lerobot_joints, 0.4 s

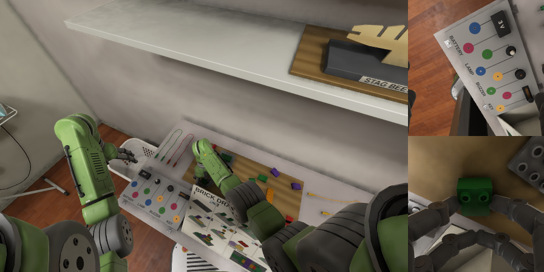R joints -24 4 43 28 149 111 -110, 411 -26 35, -30 -4 -95, 12 -99 0, 25, tips 19 -21 146, 18 20 146, -18 5 140, -18 -6 140. L joints 23 -33 87 61 116 153 -145, 410 338 282, 0 0 -100, 54 -84 0, 126, tips 18 74 147, 18 -74 147, -18 -74 147, -18 74 147. Torso joints 824. Base. Camera 106 -3 901, 58 -3 -81, -5 -100 0
{"right_j1.pos": -24.0, "right_j2.pos": 3.8, "right_j3.pos": 42.6, "right_j4.pos": 28.1, "right_j5.pos": 149.0, "right_j6.pos": 110.9, "right_j7.pos": -109.5, "right_grip.pos": 20, "right_thumb_x.pos": 18.9, "right_thumb_y.pos": -21.1, "right_thumb_z.pos": 146.3, "right_index_x.pos": 18.4, "right_index_y.pos": 20.2, "right_index_z.pos": 146.5, "right_middle_x.pos": -18.4, "right_middle_y.pos": 5.1, "right_middle_z.pos": 140.5, "right_ring_x.pos": -18.4, "right_ring_y.pos": -5.8, "right_ring_z.pos": 140.4, "left_j1.pos": 23.2, "left_j2.pos": -33.3, "left_j3.pos": 87.1, "left_j4.pos": 61.0, "left_j5.pos": 115.6, "left_j6.pos": 153.2, "left_j7.pos": -145.2, "left_grip.pos": 100, "left_thumb_x.pos": 18.4, "left_thumb_y.pos": 74.0, "left_thumb_z.pos": 146.6, "left_index_x.pos": 18.4, "left_index_y.pos": -74.1, "left_index_z.pos": 146.5, "left_middle_x.pos": -18.4, "left_middle_y.pos": -74.1, "left_middle_z.pos": 146.5, "left_ring_x.pos": -18.4, "left_ring_y.pos": 74.1, "left_ring_z.pos": 146.5, "t1.pos": 823.9, "forward.pos": 0.0, "left.pos": 0.0, "turn_left.pos": 0.0}

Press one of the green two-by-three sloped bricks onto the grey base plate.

{"right_j1.pos": -23.6, "right_j2.pos": 2.1, "right_j3.pos": 45.4, "right_j4.pos": 28.7, "right_j5.pos": 147.7, "right_j6.pos": 113.4, "right_j7.pos": -110.6, "right_grip.pos": 8, "right_thumb_x.pos": 17.9, "right_thumb_y.pos": 12.9, "right_thumb_z.pos": 128.3, "right_index_x.pos": 18.4, "right_index_y.pos": -24.8, "right_index_z.pos": 118.5, "right_middle_x.pos": -18.4, "right_middle_y.pos": -21.3, "right_middle_z.pos": 123.9, "right_ring_x.pos": -18.4, "right_ring_y.pos": 21.2, "right_ring_z.pos": 123.4, "left_j1.pos": 23.2, "left_j2.pos": -33.3, "left_j3.pos": 87.1, "left_j4.pos": 61.1, "left_j5.pos": 115.6, "left_j6.pos": 153.2, "left_j7.pos": -145.2, "left_grip.pos": 100, "left_thumb_x.pos": 18.4, "left_thumb_y.pos": 74.0, "left_thumb_z.pos": 146.6, "left_index_x.pos": 18.4, "left_index_y.pos": -74.1, "left_index_z.pos": 146.5, "left_middle_x.pos": -18.4, "left_middle_y.pos": -74.1, "left_middle_z.pos": 146.5, "left_ring_x.pos": -18.4, "left_ring_y.pos": 74.1, "left_ring_z.pos": 146.5, "t1.pos": 823.9, "forward.pos": 0.3, "left.pos": 0.0, "turn_left.pos": 0.0}
